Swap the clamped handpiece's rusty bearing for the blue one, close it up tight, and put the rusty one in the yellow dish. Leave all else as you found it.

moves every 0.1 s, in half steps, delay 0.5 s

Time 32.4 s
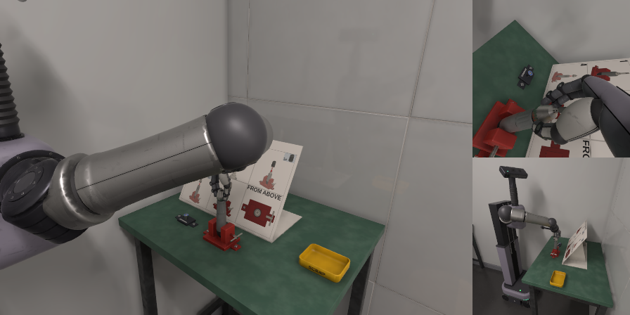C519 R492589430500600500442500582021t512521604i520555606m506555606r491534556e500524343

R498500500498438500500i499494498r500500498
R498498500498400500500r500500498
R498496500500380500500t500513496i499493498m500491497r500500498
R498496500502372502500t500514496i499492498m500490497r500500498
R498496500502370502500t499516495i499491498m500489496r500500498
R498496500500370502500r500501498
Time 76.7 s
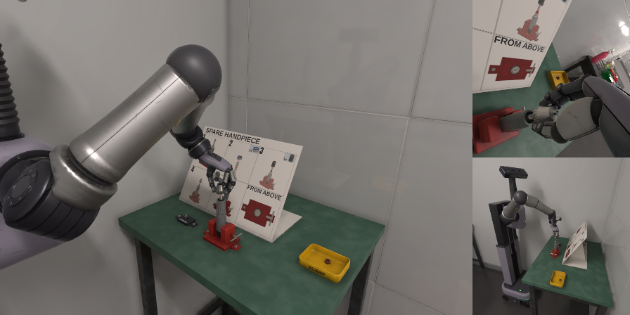C519 R492585430500600499599500488017t513522605i521551605m505553605r492536547e484506368

R500508500
R500512500
R500514502
R498512502
hold
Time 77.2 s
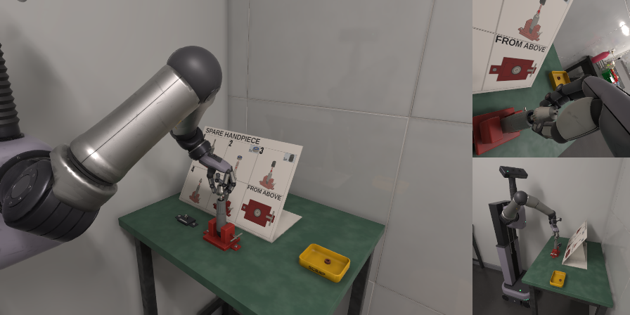C519 R492586430500600500599500488018t512522605i520552605m505553605r492536547e484506368

hold
hold
R498504500
R498508500500506500500
R498508500500544500500
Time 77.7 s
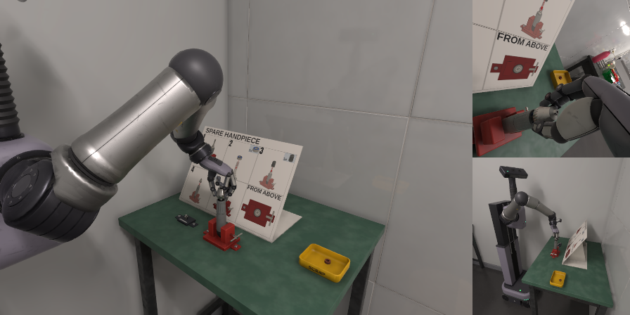C519 R492588430500600500599500488018t512522605i520552605m505553605r492536547e485507370

R498504500500586500500t502514496i499493498m500492497
R496502499500616500500t503516496
R496502499500628500500t503518494i499492497m499491496
R496502499500630500500m499490496
R496502499498632500500
R496502501498632500500
